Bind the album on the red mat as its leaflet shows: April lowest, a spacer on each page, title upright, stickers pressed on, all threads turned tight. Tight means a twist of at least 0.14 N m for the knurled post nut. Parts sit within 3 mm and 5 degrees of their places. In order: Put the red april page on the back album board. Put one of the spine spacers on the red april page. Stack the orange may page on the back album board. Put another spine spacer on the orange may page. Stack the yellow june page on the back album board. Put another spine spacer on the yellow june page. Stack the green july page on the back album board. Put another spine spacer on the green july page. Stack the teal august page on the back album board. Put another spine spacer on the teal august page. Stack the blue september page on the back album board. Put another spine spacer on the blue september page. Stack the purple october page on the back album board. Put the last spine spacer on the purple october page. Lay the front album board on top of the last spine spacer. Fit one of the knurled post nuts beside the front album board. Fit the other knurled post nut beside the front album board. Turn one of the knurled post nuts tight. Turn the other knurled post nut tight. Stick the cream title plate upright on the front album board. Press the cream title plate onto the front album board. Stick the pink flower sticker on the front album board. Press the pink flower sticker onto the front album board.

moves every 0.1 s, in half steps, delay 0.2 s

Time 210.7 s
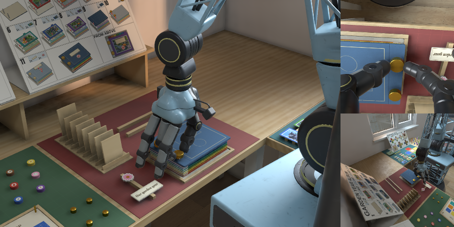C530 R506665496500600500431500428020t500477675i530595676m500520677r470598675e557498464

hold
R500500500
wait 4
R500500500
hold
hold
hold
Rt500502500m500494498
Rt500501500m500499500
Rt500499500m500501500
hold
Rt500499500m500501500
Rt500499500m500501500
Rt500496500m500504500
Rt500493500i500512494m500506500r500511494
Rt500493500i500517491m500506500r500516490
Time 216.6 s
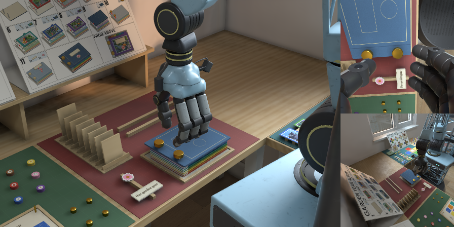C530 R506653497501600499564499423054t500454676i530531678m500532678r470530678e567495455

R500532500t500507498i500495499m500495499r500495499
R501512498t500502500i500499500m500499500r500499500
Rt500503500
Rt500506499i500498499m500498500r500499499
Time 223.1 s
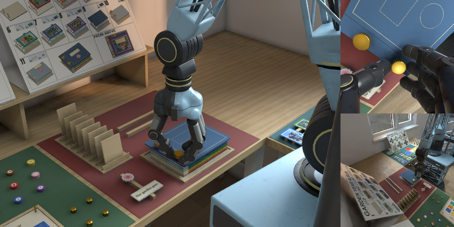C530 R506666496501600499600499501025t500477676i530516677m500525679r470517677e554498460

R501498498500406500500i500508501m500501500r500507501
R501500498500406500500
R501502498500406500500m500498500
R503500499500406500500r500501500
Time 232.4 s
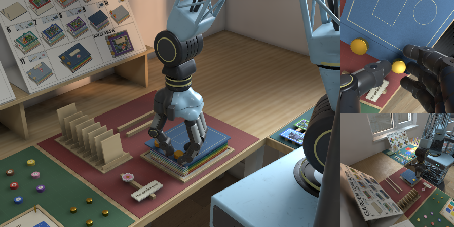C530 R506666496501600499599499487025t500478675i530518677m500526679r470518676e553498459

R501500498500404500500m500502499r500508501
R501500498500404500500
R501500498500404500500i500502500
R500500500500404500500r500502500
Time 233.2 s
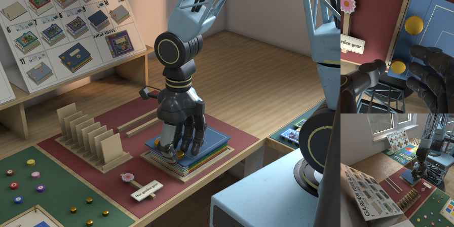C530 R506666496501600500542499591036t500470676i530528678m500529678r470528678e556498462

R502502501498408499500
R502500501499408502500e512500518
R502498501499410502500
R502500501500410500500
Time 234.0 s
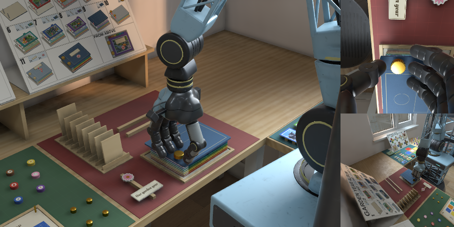C530 R507666496500600500419500559036t500470676i530528678m500528678r470529678e560498468

R499500502500406500500
R502500501500404500500
R500500500500404500500
R500500500500404500500
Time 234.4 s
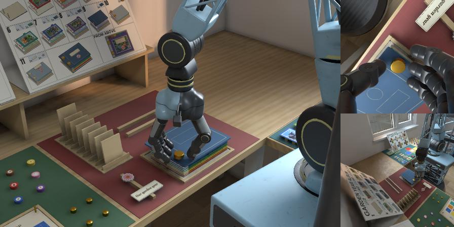C530 R507666496500600500400500496036t500470676i530528678m500528678r470529678e561498470

R499500502500406500500
R499500502500406500500
R499500502500404500500
R499500502500404500500
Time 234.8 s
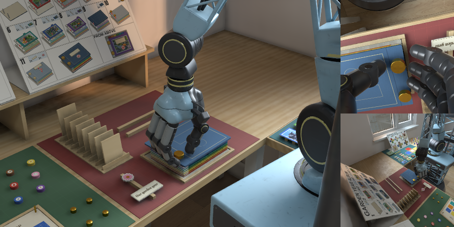C530 R507666497500600500424500435036t500470676i530528678m500528678r470529678e563499473

R499500502500404500500
R497500501500404500500
R498500499500408500500
R498500499500416500500e508504512
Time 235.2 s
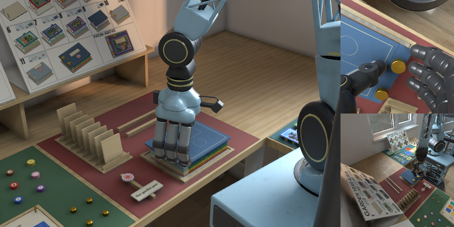C530 R507666497500600500483500401036t500470676i530528678m500528678r470529678e566499478

R500500500500422500500
R498498499500424500500e501500498
R500500500500424500500
R498500499500424500500e500500500
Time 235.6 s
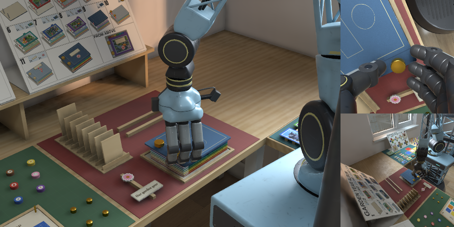C530 R506666497501600500533499406036t500470676i530528678m500528678r470529678e567500480

R500500500500424500500e500500500
R498500499500426500500e496498494
R499500497500450500500
R500500500
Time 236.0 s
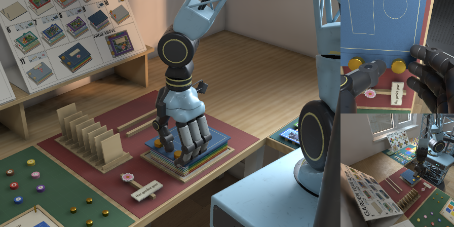C530 R506666496501600500581499441036t500470676i530528678m500528678r470529678e567500480

hold
hold
R500500500500504500500t500501500i500499500m500498499
R500500500500508500500t500504500i500495500m500495500r500496500
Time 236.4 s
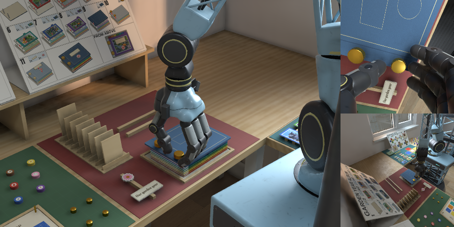C530 R506666496501600500586499449036t500470676i530528678m500528678r470529678e567500480

R500500500500510500500t500508500i500492500m500491500r500493500
R500500500500516500500t500510500i500494500m500496500r500490500
R502500501500540500500t500504500i500495500m500499500r500496500
R500500500500566500500t500504500i500496500m500501499r500496500
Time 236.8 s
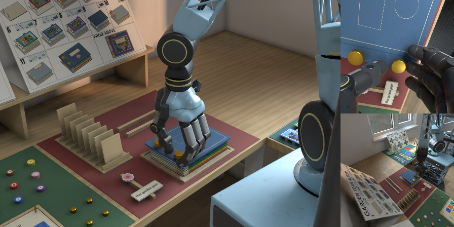C530 R506666496501600500583499444027t500474676i530523678m500524678r470524678e567500479

R502500501500582500500t500501500i500499500m500497499r500501500
R502500501500586500500t500504499i500499499m500495499r500499500
R502500501500588500500t500507497i500498499m500494499r500498499
R502500501500586500500t500508497r500497499
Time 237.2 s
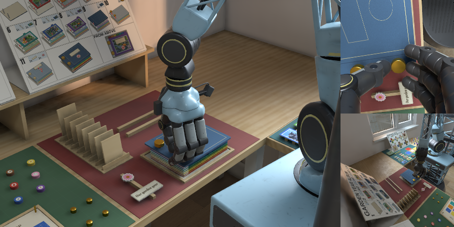C530 R506666497500600499549499413023t500478676i530519678m500524678r470520678e565500477

R502498501500586500500i500497499m500494498r500497499
R502498501500586500500
R501500498500586500500m500493498
R501500498500586500500r500499500
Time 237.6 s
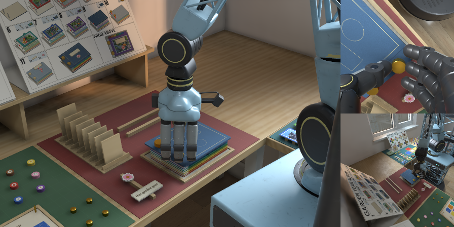C530 R507666497500600499490499401021t500480675i530517677m500523678r470518677e563499473

R501500498501586498500
R501500498501586498500
R500500500500586500500
R501498498500586500500
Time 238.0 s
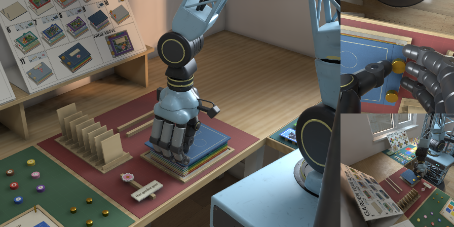C530 R507666496500600500435500424020t500480675i530516676m500523678r470517677e561499470

R501498498500586500500
R500500500500586500500m500492498
R500500500500586500500
R500500500500586500500
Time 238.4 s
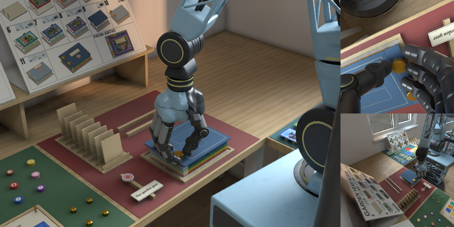C530 R507666496500600500401500483020t500480675i530516676m500523678r470517677e560498467

R501498498500586500500
R501500498500586500500
R500500500500586500500
R498500499500586500500
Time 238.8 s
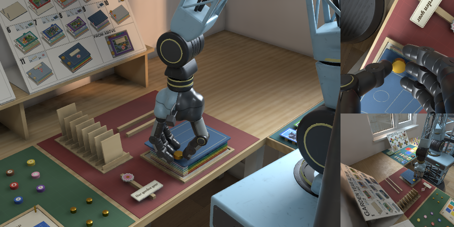C530 R507666496500600500409501543020t500480675i530516676m500524678r470517677e558498465

R498498499500586500500
R498500499500586500500
R500500500500586500500
R500500500500586500500
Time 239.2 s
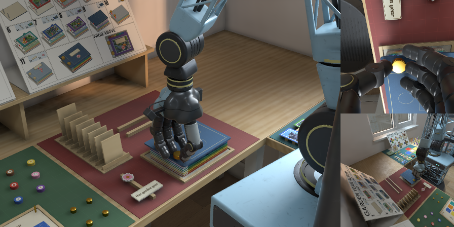C530 R507666496501600500450501587020t500480675i530516676m500523678r470517677e557498463

R500500500500586500500
R499500502500586500500
R499500502500586500500
R499500502500586500500
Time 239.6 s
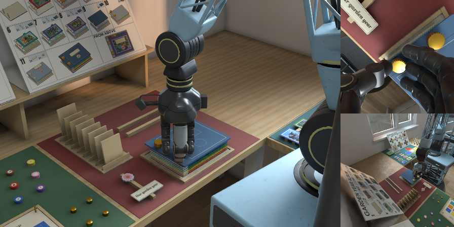C530 R506666496500600499509501600020t500480675i530516676m500523678r470517677e556498461

R499500502501586498500
R499500502501586498500
R499500502502582501500t500506498
R499500502502578501500
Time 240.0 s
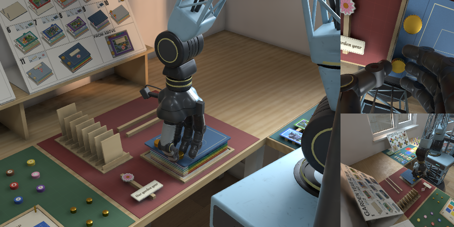C530 R506666496501600499564500577020t500480675i530516676m500523678r470517677e554498460

R500498500500576500500e500500500
R499500502500574500500
R501500503500574500500m500492497e501500503
R500500500500574500500
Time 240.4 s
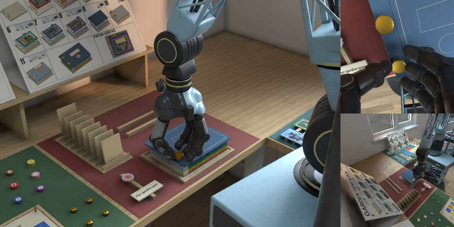C530 R506666496500600500595500532020t500480675i530516676m500523678r470517677e554498459

R501500503500576500500e501500503
R502500501500576500500
R501500503500572500500
R500500500500550500500e500500500
